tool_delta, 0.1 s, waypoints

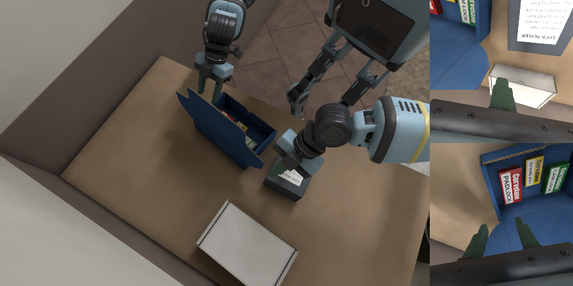R -54 669 457, -23 90 -38, 74 -9 -67, 51. L 129 643 186, -44 87 -23, 69 17 -70, 0. Base. Camera 818, -4 92 39, 100 5 0

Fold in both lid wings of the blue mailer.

R454416488500499500500 L501501501500500500501 B500500500
